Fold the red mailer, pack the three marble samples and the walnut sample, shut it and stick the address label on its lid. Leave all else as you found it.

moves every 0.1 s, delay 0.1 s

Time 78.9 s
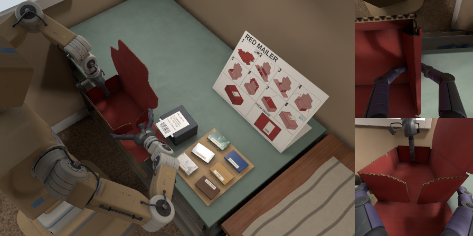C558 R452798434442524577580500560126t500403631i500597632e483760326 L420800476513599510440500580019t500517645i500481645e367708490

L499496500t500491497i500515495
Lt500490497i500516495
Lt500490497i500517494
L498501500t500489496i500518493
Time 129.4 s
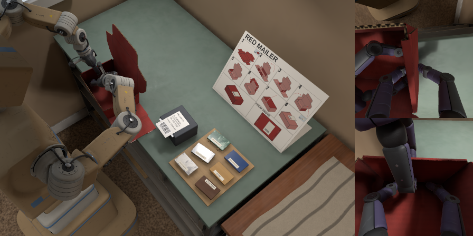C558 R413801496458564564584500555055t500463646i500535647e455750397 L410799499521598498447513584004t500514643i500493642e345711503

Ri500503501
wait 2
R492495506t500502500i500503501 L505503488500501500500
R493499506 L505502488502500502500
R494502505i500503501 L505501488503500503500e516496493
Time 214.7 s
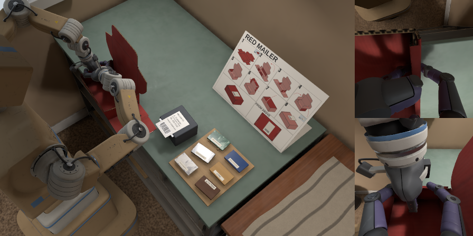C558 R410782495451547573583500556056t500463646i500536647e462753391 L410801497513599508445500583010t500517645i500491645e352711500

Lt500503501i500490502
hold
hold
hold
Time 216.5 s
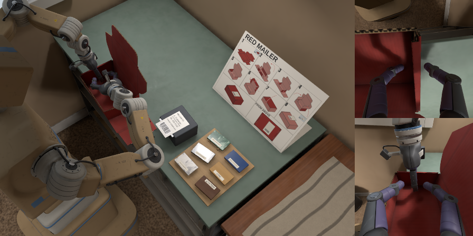C558 R422777475449538577584500555039t500472645i500527645e476760370 L410797497513599509445500583044t500531646i500470647e352708500

R527497443517485469500t500498500 L500460497497493501500e501469490
R527504439521482462500 L505475492492480503500e511481488
R525507439521481462500t500498501 L509490489486466505500e520498489
R522512438520481462500 L511497489483460506500e522503489
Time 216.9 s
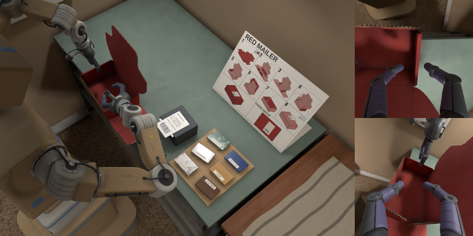C558 R435776449452541577559451564043t500470645i500529646e488753340 L411781495509600502428505569044t500531646i500470647e354697495

R518517438519482462500 L510499488483459506500e518507492
R516519438519482462500 L509503488483459505500e512514498
R515520439518482464500 L509509488483459505500e508519502
R515527444515487470500 L509512489483459505500e504523505
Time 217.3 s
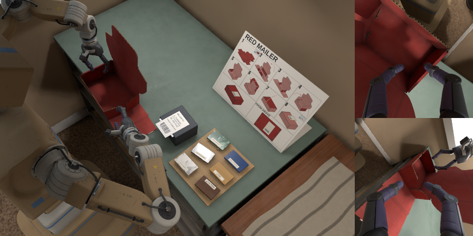C558 R443782425456546577511417555045t500469646i500530646e488746317 L415781490505598483402508519044t500531646i500470647e358699494

R515535450511492477500 L508515489484462505500e500527508
R514544459505499485500 L504524494490477503500e499525508
R512548466501504492500 L500532498497492500500e500522504
R507531479500504496500 L499531500e502521501
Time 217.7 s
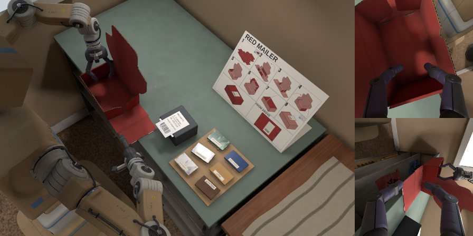C558 R449798403463548580474413541045t500469646i500530646e481737298 L419789485511594466405499467044t500531646i500470647e359709496

R501509493 L499524500e503519500
L498520500
L498512500
R499498500 L498507500
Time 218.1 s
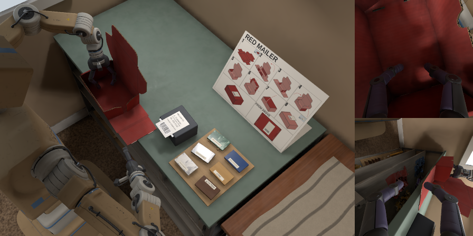C558 R452806398467549581472413542045t500469646i500530646e480738296 L419801485512593466406500467044t500531646i500470647e360717497

L498508500
L498508500i500499501
Lt500500501
Lt500498500i500503500
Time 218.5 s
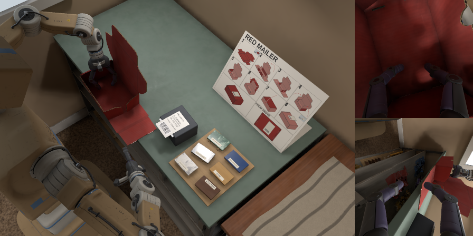C558 R452806398467549581472413542045t500469646i500530646e480738296 L419801485512593466406500466044t500531645i500470646e360718497

Lt500494500i500509499
Lt500490498i500515497
hold
R499498501 Li500511498
R499498502 L500507501501500499500t500503502i500489503
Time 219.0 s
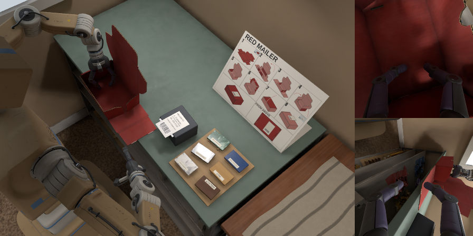C558 R452806398467549581472413542045t500469646i500530646e480738296 L419802485511593466406499466031t500528644i500481644e360718496

L500506501
Lt500504503i500486503
Li500487503
Lt500503503i500487503
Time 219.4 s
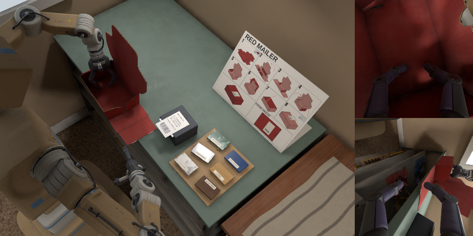C558 R452806399467549581472413542045t500469646i500530646e480738297 L419802485511593466406499466036t500530645i500477645e361718496

R502508504 Li500487503
R510527513 Lt500504502i500487502
R512533521500499500500 Li500488502
R504521526 Li500488502
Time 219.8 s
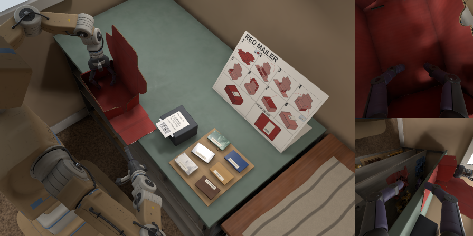C558 R454811401467549581472413542045t500469646i500530646e480743299 L419801485511593466406499466041t500530646i500472646e361718496

R496503522
R495487513 Lt500504501i500488502
R496473506
R496462504i500501501
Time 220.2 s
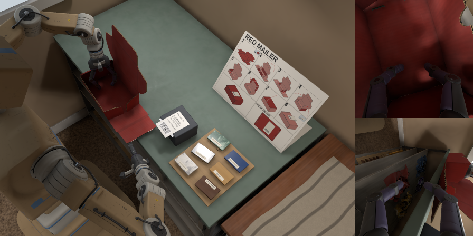C558 R454815410466549581472413541045t500469646i500530646e481751305 L419801485511593466406499466043t500530646i500470646e361718496

R494457507500500501500i500502501 Li500488503
R490456515502499502500 Lt500505502
R487458524504497504500
R486463532507495507500i500502500
